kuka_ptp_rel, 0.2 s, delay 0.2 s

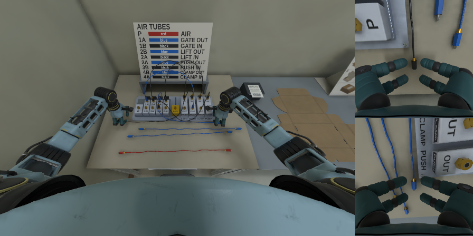R joints 29 36 -43 88 45 -89 38, 471 -238 43, 0 0 -100, 100 -10 0, 22, tips 19 -19 109, 19 19 109, -19 19 109, -19 -19 109. L joints 24 41 -32 84 46 -87 16, 475 324 43, 0 0 -100, -100 5 0, 20, tips 19 18 110, 19 -18 109, -19 -18 109, -19 18 109. Torso joints 818. Base. Head 0 60. Camera 120 0 681, 49 0 -87, 0 -100 0

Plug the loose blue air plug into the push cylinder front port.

R: PTP_REL {A1 -4.03, A2 1.83, A3 3.24, A4 -2.58, A5 4.88, A6 7.62, A7 -5.60}
R: GRIP(13.8)
R: SET_thumb({thumb_x 0.0, thumb_y 3.2, thumb_z -1.9})
R: SET_index({index_x 0.0, index_y -4.3, index_z -1.6})
R: SET_middle({middle_x 0.0, middle_y -4.9, middle_z -2.2})
R: SET_ring({ring_x 0.0, ring_y 4.1, ring_z -1.9})
L: PTP_REL {A1 -1.96, A2 -1.74, A3 2.62, A4 -4.84, A5 4.17, A6 4.71, A7 -2.15}
L: GRIP(14.4)
L: SET_thumb({thumb_x 0.0, thumb_y -2.8, thumb_z -1.5})
L: SET_index({index_x 0.0, index_y 3.9, index_z -2.6})
L: SET_middle({middle_x 0.0, middle_y 3.9, middle_z -2.1})
L: SET_ring({ring_x 0.0, ring_y -3.9, ring_z -2.1})
